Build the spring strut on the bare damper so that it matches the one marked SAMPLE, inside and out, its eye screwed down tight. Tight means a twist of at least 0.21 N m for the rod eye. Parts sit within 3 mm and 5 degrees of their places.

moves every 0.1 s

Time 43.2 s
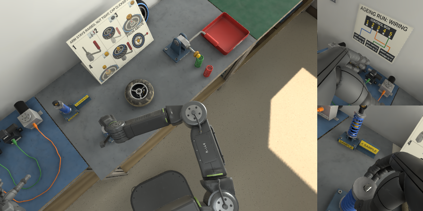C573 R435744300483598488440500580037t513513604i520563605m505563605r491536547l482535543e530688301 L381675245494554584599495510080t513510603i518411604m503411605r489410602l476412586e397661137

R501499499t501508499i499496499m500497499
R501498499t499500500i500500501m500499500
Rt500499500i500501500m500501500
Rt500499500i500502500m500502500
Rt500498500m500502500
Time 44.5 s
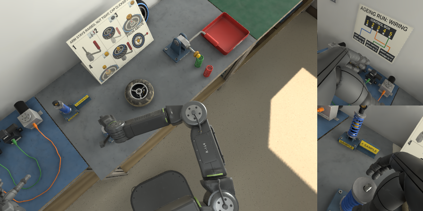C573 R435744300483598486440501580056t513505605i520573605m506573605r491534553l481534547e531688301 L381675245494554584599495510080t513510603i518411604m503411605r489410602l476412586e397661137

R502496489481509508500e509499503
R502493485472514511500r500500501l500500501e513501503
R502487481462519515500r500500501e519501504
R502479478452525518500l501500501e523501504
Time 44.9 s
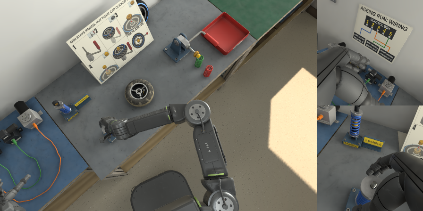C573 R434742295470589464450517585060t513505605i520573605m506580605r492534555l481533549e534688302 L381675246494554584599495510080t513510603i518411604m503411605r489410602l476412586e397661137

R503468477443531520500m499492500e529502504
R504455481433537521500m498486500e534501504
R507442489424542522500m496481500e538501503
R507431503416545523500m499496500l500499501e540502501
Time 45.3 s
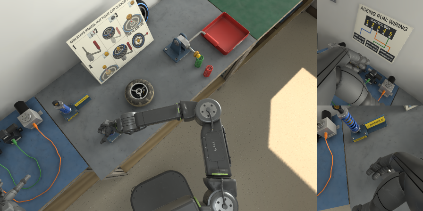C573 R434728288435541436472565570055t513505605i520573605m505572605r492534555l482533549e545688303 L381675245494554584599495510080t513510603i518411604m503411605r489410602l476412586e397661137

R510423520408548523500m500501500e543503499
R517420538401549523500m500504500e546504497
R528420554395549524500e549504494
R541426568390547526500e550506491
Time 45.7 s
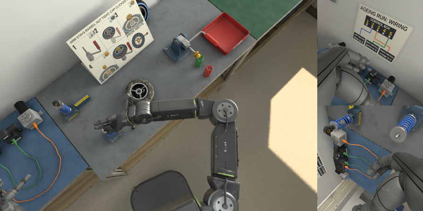C573 R437701299407469481470595491056t513505605i520573605m505573605r492534556l482533550e559688302 L381675246494554584599495510080t513510603i518411604m503411605r489410602l476412586e396662137

R554437577387545528500
R566454582385542531500
R575472581386540535500
R582488574388539539500
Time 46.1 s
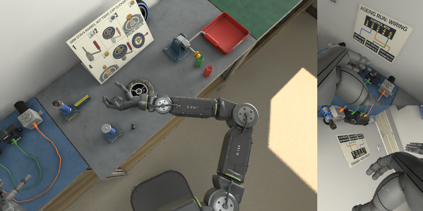C573 R455683327431478569428519433056t513505605i520573605m505574605r492534556l482533550e576688298 L381675246494554584599495510080t513510603i518411604m503411605r489410602l476412586e396662137

R585503562393538542500
R586514547398537543500e543502476
R583524532405537543500e542499474
R578528518412537542500
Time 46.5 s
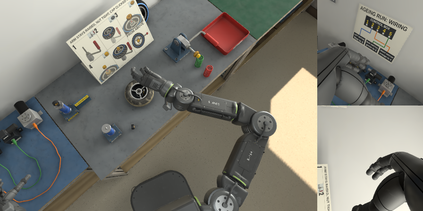C573 R483688346458550576424435501056t513505605i520573605m505574605r492534556l482533550e590689291 L381675246494554584599495510080t513510603i518411604m503411605r489410602l476412586e396661137

R570530505420537539500
R562530494428536535500
R554527486436533531500
R546524482444531526500
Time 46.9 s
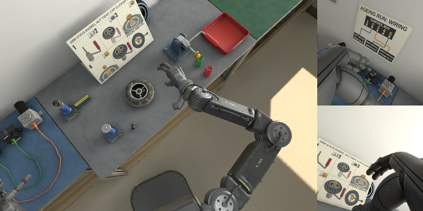C573 R504699346453581534468448579056t513505605i520573605m505574605r492534556l482533550e601689282 L381675246494554584599495510080t513510603i518411604m503411605r489410602l476412586e396661138

R538520479452527521500
R530516480461522516500
R523511482470517512500
R516508486479512508500
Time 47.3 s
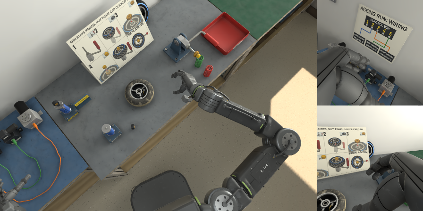C573 R515705339441580509500489599056t513505605i520573605m505574605r492534556l482533550e606688277 L381675246494554584599495510080t513510603i518411604m503411605r489410602l476412586e396661138

R510504491488508504500
hold
hold
R500500499499500500500
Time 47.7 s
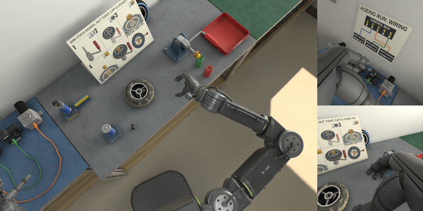C573 R517706337439579505507500600056t513505605i520573605m505574605r492534556l482533550e608688275 L381675246494554584599495510080t513510603i518411604m503411605r489410602l476412586e396661138

hold
hold
R509489498t500502500i500498500m500498500
R515479497501499500500t500508500i500493500m500492500
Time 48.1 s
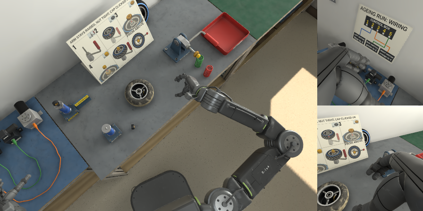C573 R517706337439579504507500600056t513505605i520573605m505574605r492534556l482533550e608688275 L381675246494554584599495510080t513510603i518411604m503411605r489410602l476412586e396661138

R513473493502495499500t500512500i500489500m500488500
R502478489504490497500t500502500i500499500m500499500
R483490486505484495500t500506499i499497499m500497499r500500499l500500499
R467502485506480494500t500502500i500496500m500496500r500499500l501500500
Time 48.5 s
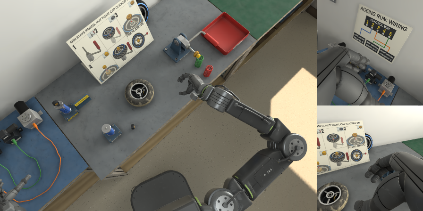C573 R519699334440580502498497600042t513512605i520567605m505567605r492534555l482533550e609687274 L381675245494554584599495510080t513510603i518411604m503411605r489410602l476412586e396661138

R457511484507478493500t500504500i500495500m500495500r500499500
R454514483507477493500t499500500i500499500m500499500r500500501e480502523
R454515482508477493500t500506499i500498499m500498499r500501499e478502524
R454516481507477493500t500501500i500499500m500499500r500501500e475503525
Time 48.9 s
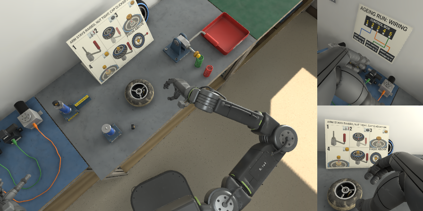C573 R505703329448585494473490596034t513516604i520563605m505563605r492534556l483532550e602687281 L381675246494554584599495510080t513510603i518411604m503411605r489410602l476412586e396661138

R453516481508477493500t500503500i500498500e472504526
R453516482507477493500t500508499i499495500m500496500r500500498l500500498e469504526
R453515482508477494500t500501500i500499500m501500500r500499500l500501500
R454515482507477494500t500498500i500501500r500500501
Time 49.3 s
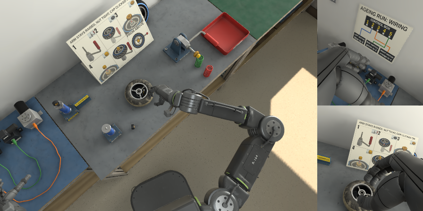C573 R492708323456589489451486586025t513521604i519559605m505560605r492534555l482533549e593689289 L381675246494554584599495510080t513510603i518411604m503411605r489410602l476412586e396662138

R455517482507477493500r500500501l500500501
R457518483507477493500
R461521484508477493500
R464524485508477494500
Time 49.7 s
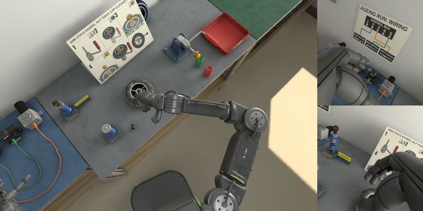C573 R476715317468594486427485567031t513518604i520561605m506561605r492534556l482533550e581691296 L381675246494554584599495510080t513510603i518411604m503411605r489410602l476412586e396662138

R469528487508477494500
R473531488507477494500e472508510
R477534489507477493500
R481536490507478493500
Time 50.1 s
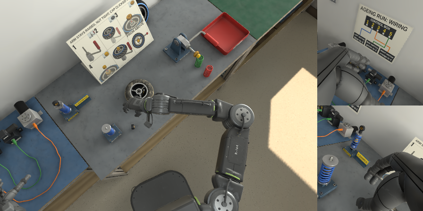C573 R466725313479597487411486544031t513518604i520561605m506561605r492534555l482533550e571693300 L381675246494554584599495510080t513510603i518411604m503411605r489410602l476412586e396661137

R485539491508478493500
R488542493508477494500
R493545495508477494500
R496548496507477493500
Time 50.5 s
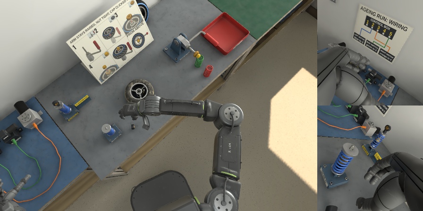C573 R462738311489599492402491519031t513518604i520561605m506561605r492534555l482533550e564698301 L381675246494554584599495510080t513510603i518411604m503411605r489410602l476412586e396661137

R499549496507478493500
R499547496507479494500e484516500
R500540497506483495500
R501530498505487496500
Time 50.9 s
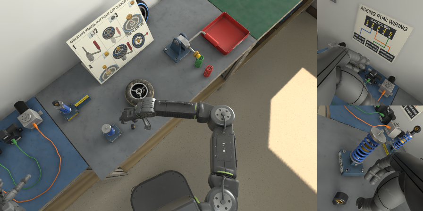C573 R461754310497600498400497494031t513518604i520561605m506561605r492534555l482533550e558704301 L381675246494554584599495510080t513510603i518411604m503411605r489410602l476412586e396661137

R501518498503492497500
hold
hold
hold
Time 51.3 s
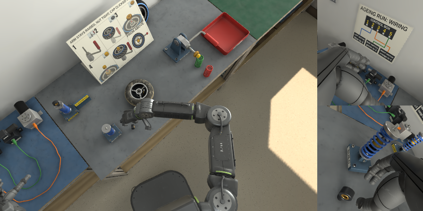C573 R461758310500600500401500487031t513518604i520561605m506561605r492534555l482533550e556705301 L381675245494554584599495510080t513510603i518411604m503411605r489410602l476412586e396661137

hold
R502509497
R503519495
R503527493
R503527493t500502500i500498500m499498500
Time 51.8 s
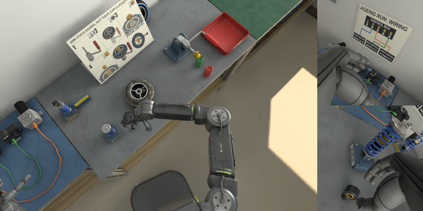C573 R462762309500600500401500487031t513518604i520561605m506561605r492534555l482533550e557708300 L381675245494554584599495510080t513510603i518411604m503411605r489410602l476412586e396661137

R502524495t500504500i500496500m499496500
R502520496i500496500m500496500
R501513497t500504500i500496500m500496500
Rt500503500i500496500m500496500
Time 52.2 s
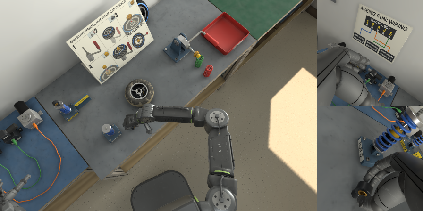C573 R462770307500600500401500487023t513522604i520557605m505557605r492534555l482533550e556711299 L381675246494554584599495510080t513510603i518411604m503411605r489410602l476412586e396661137

Rt500503500i500496500m500496500
Rt500503500i500496500m500496500
Rt500503500i500496500m500496500
Rt500503500i500496500m500496500
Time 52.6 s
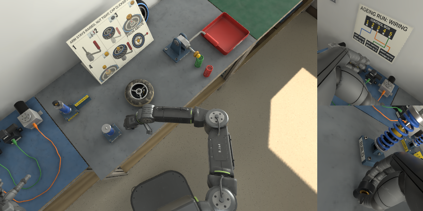C573 R462771307500600500401500487015t513525604i520552605m505553605r492534555l482533550e556712299 L381675246494554584599495510080t513510603i518411604m503411605r489410602l476412586e396661137

Rt500503500i500496500m500496500
Rt500503500i500495500m500495500
Rt500504500i500495500m500495500
Rt500502500i500499500m500499500
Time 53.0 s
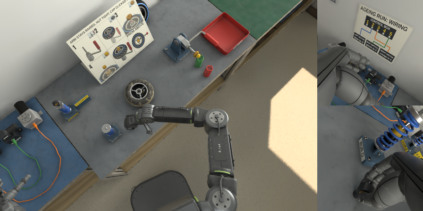C573 R462771307500600500401500487010t513526605i520548606m505549606r492534555l482533550e556712299 L381675245494554584599495510080t513510603i518411604m503411605r489410602l476412586e396661137

R501496500t500507498i499498499m500499499r500500499l500500499
R501491500t501511496i499496498m500497497r500500497l500500498
R501482500t501512496m500495497l501500498
R501475499t501511496i499493497m499493497l501500498e503486504
